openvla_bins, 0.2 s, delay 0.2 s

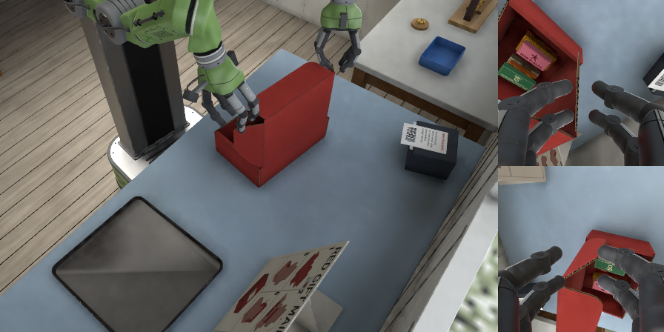R -28 -101 966, 28 67 69, -76 -29 59, 37, tips 19 -27 147, 18 26 147, -18 27 146, -18 -27 147. L 213 -252 1123, -1 83 56, 100 4 -4, 20, tips 18 19 146, 18 -17 146, -18 -16 145, -18 17 146. Base. Camera 976, 1 -60 -80

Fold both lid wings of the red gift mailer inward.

135 152 141 143 117 131 80 128 128 128 128 128 128 128 128 128 128 128 128 147 127 132 136 157 158 79 128 128 128 128 128 128 128 134 129 128 128 128 128 128 128
